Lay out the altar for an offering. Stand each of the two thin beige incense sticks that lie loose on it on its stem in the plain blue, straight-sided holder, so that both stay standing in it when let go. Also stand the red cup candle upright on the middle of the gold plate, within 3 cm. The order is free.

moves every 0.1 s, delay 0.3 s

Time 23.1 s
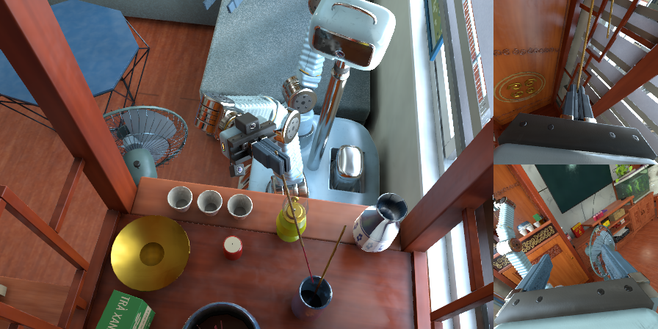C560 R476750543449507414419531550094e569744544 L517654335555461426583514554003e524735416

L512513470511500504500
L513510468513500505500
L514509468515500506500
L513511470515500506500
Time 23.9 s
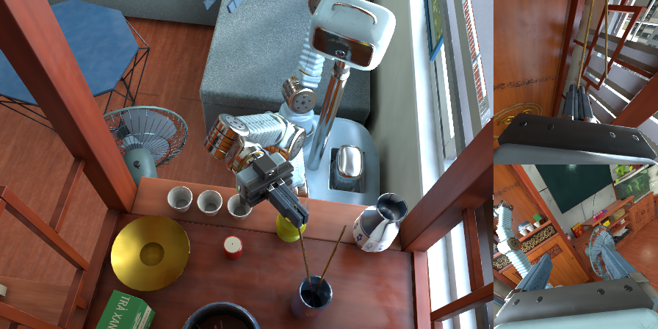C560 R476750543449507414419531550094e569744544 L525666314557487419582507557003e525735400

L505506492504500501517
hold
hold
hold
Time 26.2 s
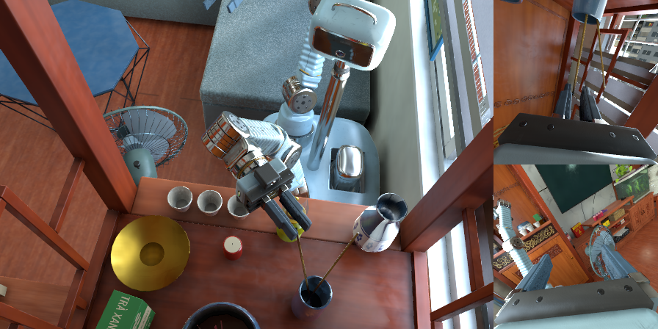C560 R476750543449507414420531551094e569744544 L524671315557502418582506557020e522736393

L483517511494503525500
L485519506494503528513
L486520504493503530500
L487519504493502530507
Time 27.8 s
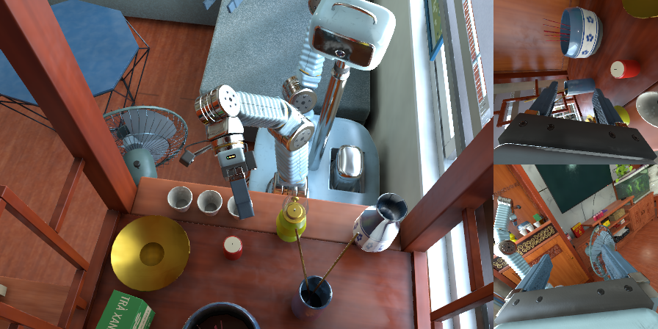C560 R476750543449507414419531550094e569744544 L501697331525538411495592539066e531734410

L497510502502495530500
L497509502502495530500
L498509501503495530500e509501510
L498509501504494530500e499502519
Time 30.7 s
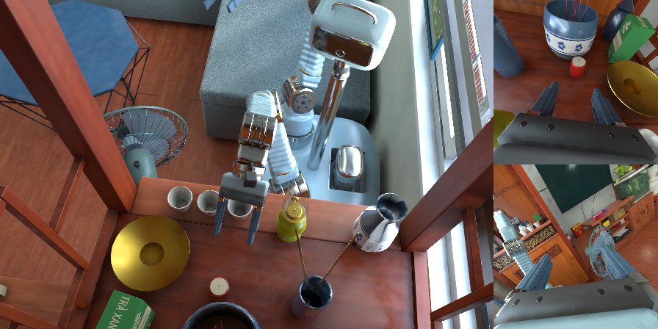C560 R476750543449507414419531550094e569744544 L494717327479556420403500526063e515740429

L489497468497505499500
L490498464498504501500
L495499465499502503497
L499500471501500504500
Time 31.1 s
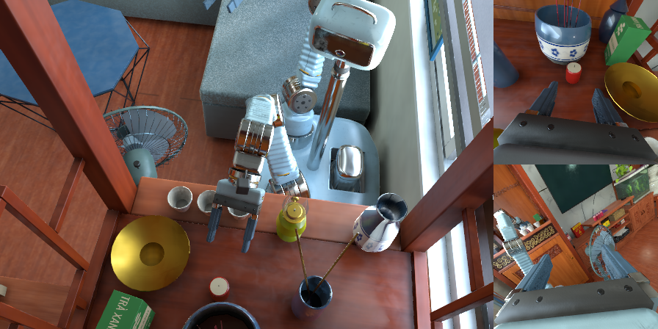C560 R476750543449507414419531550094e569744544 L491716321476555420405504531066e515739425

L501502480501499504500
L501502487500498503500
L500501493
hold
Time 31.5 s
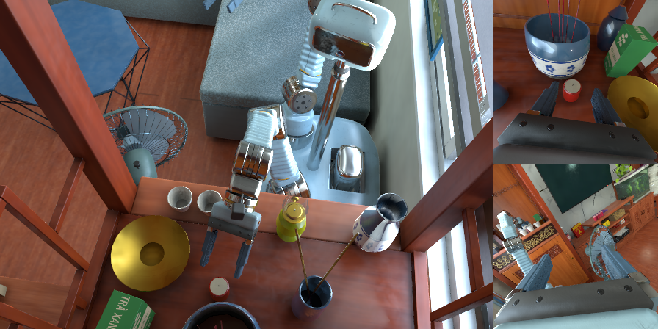C560 R476750543449507414419531550094e569744544 L488716308472553420406502534063e517737414

L501499499
hold
hold
L501499500
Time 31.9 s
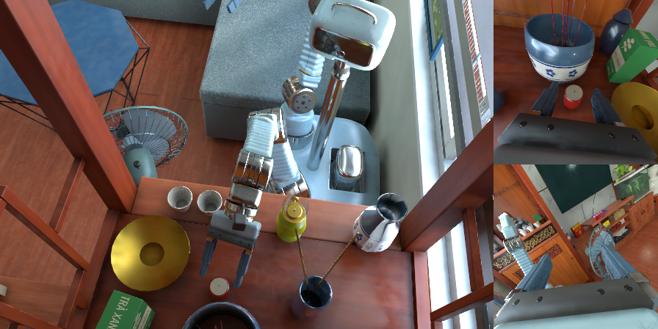C560 R476750543449507414419531550094e569744544 L488717305472553420405500532063e516737412

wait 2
L500501498
L499505495501500500500
L498509492
L498512490
L498511491
L499508492
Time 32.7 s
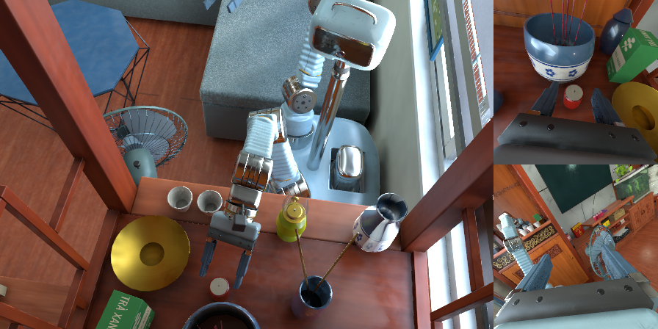C560 R476750543449507414419531550094e569744544 L488718304472553420405500533063e516737412

L500503496500501500500
L501500498500501500465
hold
hold
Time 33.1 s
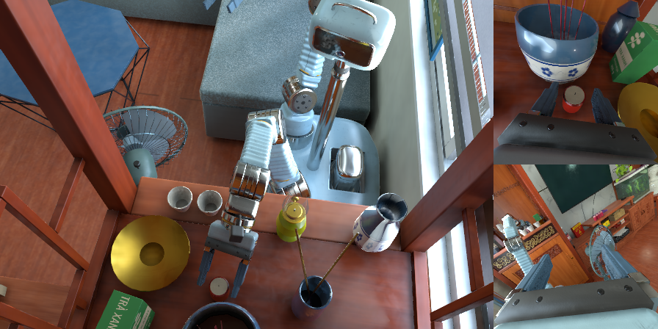C560 R476750543449507414420531550094e569744544 L486723301472553420405500532063e516737412

hold
hold
L500496500
L499491501
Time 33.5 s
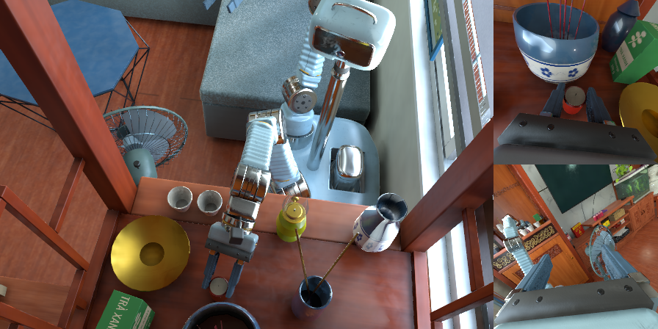C560 R476750543449507414419531550094e569744544 L486723300472553420406500533041e516737411

L496484503500503500500
L492478507500506500500
L483473514500512501500
L473472519500516501500
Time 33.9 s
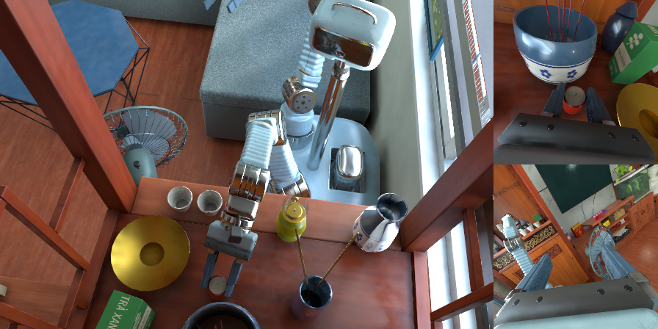C560 R476750543449507414419531550094e569744544 L486721301472553420406500533041e516737411

L462476524500521501500
L455483527500524500500
L449492527500526500500
L449499525500525501500e500501486
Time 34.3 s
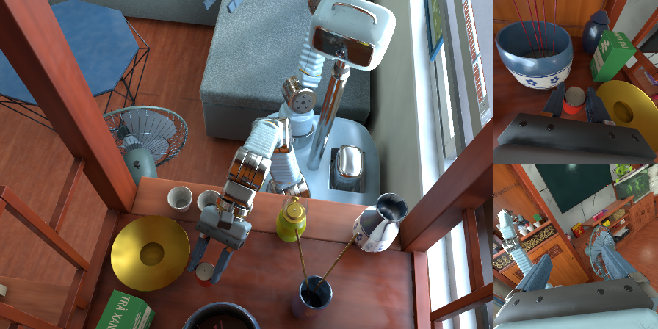C560 R476750543449507414419531550094e569744544 L478711307459554426413500549041e519736405

L454505520500521501500
L462507516500517501500
L473507510500512501500
L483506506500508501500
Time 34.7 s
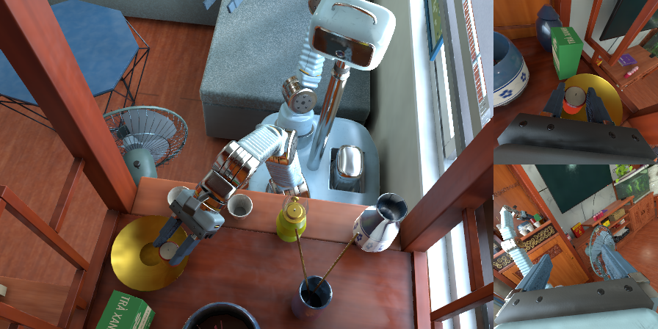C560 R476750543449507414419531550094e569744544 L458709316437553443433500574041e522736398

L493503503
hold
L501499500
hold
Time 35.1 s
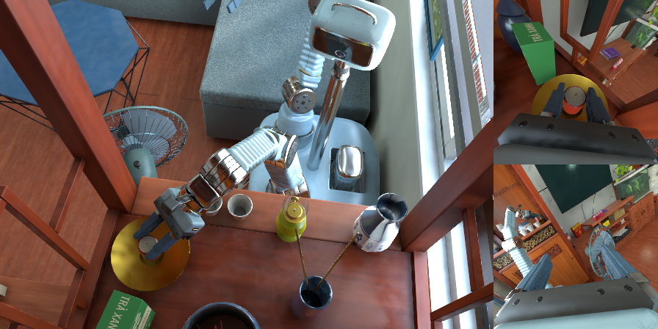C560 R476750543449507414420531550094e569744544 L448712320429553453445499583041e521736396

hold
hold
L501501499
L501505498
L502510498
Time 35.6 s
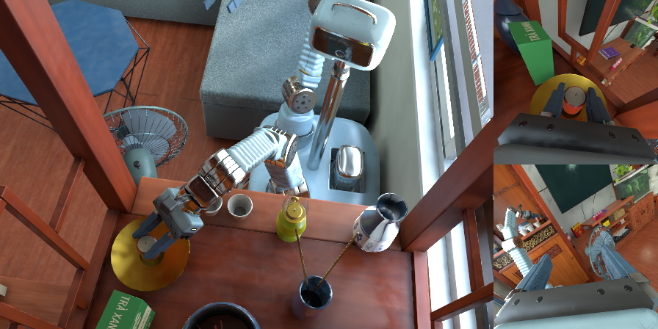C560 R476750543449507414420531550094e569744544 L448713320429553453445499583041e521736396

L502513499
L501514499
L501514500
L502511500
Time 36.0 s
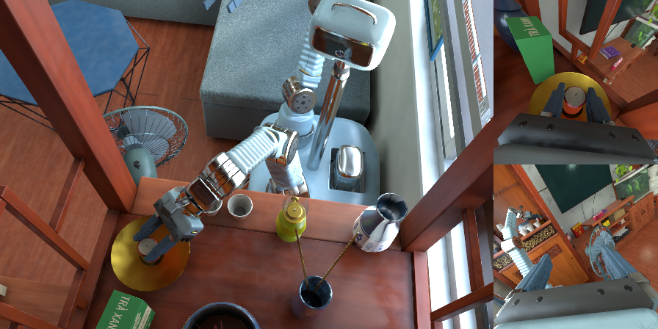C560 R476750543449507414420531550094e569744544 L448716320429553453445499583041e522735398

L502506500
L501502499
L501501499500500500515
hold
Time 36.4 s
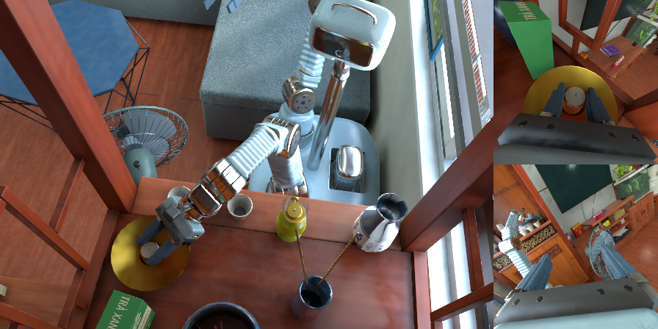C560 R476750543449507414420531550094e569744544 L448721320429553453445499583041e523735403

hold
hold
hold
hold
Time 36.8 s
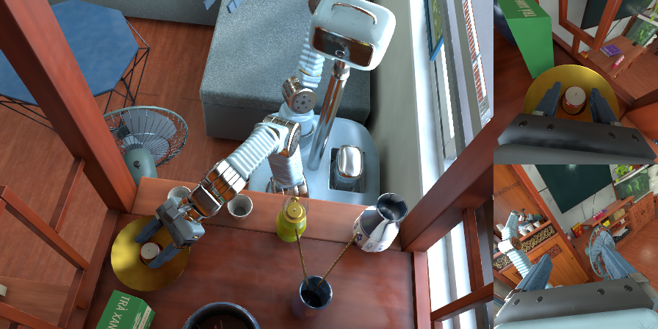C560 R476750543449507414419531550094e569744544 L448722320429553453445500583056e524735404

L504494501
L507489504
L511483511
L514480518500500500503
L516478530
L516481540
L515487551500500499500
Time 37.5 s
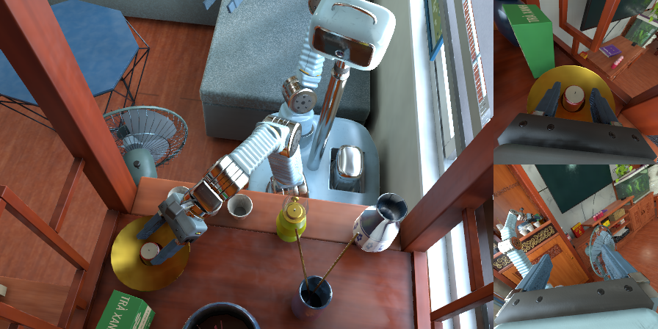C560 R476750543449507414419531550094e569744544 L450719322429553453445500583056e524735404

L513493555e506504544
L510497554
L508499547
L506499534
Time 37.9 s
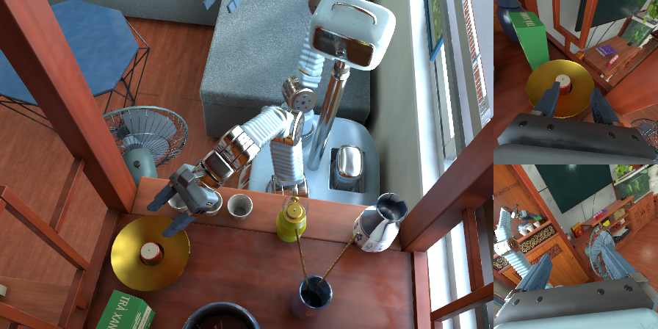C560 R476750543449507414419531550094e569744544 L455712336429553453445500583059e527735414

L505499522
L503499510
L501499503
hold
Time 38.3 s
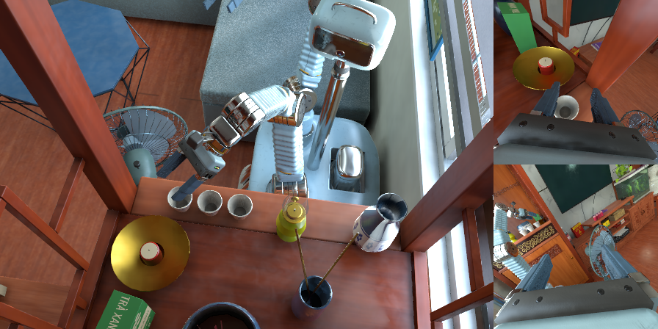C560 R476750543449507414420531550094e569744544 L458711355429553453445500583059e529737429

hold
L501499499
hold
hold
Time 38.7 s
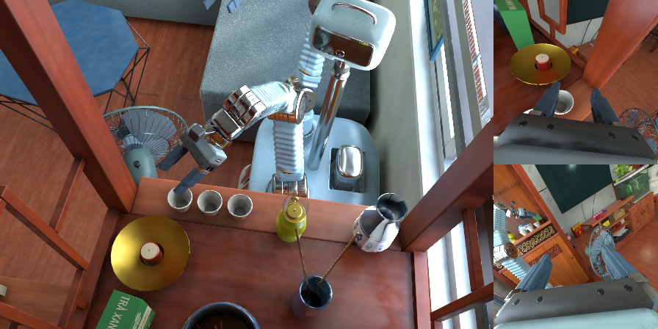C560 R476750543449507414419531550094e569744544 L459711358430553453445500583059e530738431

hold
hold
hold
hold
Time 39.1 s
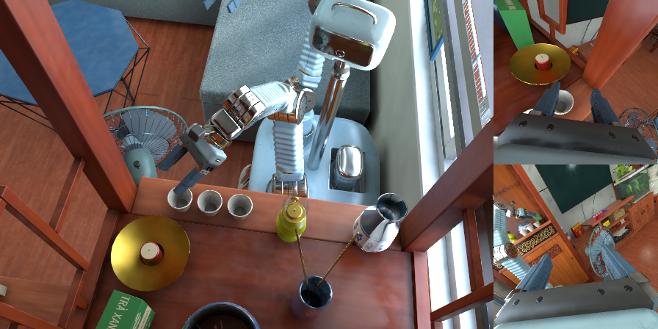C560 R476750543449507414419531550094e569744544 L459711358430553453445500583059e530738431

hold
hold
hold
hold
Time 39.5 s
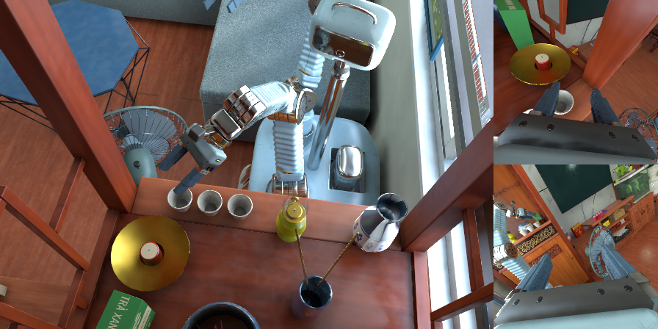C560 R476750543449507414419531550094e569744544 L459711358430553453445500583059e530738431

done
